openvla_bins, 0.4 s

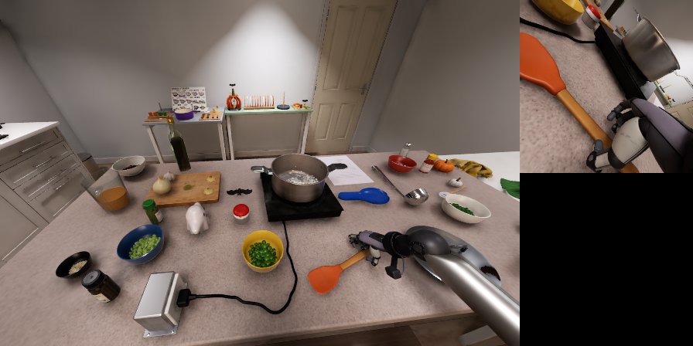R 325 261 561, 0 82 58, -44 -52 73, 24, tips 13 14 91, 13 65 92, 5 37 62, -8 34 56. Base. Head -6 35. Camera 1465, 0 -82 -58

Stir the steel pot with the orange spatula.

128 133 132 128 128 128 77 128 128 128 128 128 128 128 128 128 128 128 128 128 128 128 128 128
